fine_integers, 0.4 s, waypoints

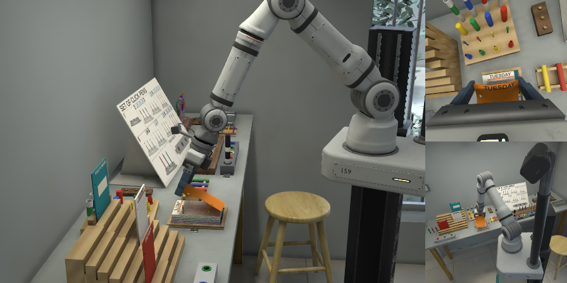R 403 -456 881, 24 -33 -91, -95 -29 -15, 94. Base. Camera 1723 303 1531, -85 -43 -32, -45 89 0
40310,-45589,88073,23599,-17984,6078,9425,0,0,0

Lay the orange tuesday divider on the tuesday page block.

38830,-45802,86433,22467,-20937,2647,9385,41,-3,2
